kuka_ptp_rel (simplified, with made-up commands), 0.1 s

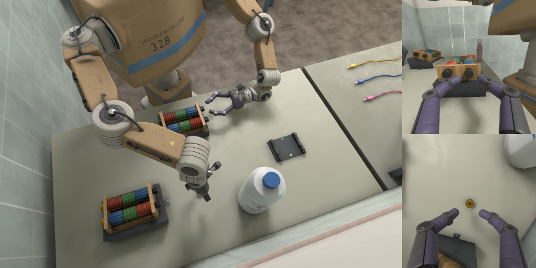R joints 94 26 -102 56 -80 11 135, 497 -306 77, 1 6 -100, 97 -25 -1, 38, tips 0 -28 146, 0 27 147. L joints 59 10 -94 47 -46 74 104, 304 -21 73, -50 -87 0, -87 50 0, 30, tips 0 24 146, 0 -23 147. Torso joints 535. Base. Camera 628 -444 882, -30 33 -90, 75 66 0

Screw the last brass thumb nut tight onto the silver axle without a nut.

R: PTP_REL {A1 0.88, A2 -1.23, A3 -2.52, A4 -0.83, A5 0.54, A6 1.59, A7 0.61}
R: GRIP(38.3)
L: PTP_REL {A1 0.11, A2 0.72, A3 0.74, A4 1.45, A5 -0.02, A6 -0.87, A7 0.55}
L: GRIP(30.2)
SET_torso({t1 -3.1})
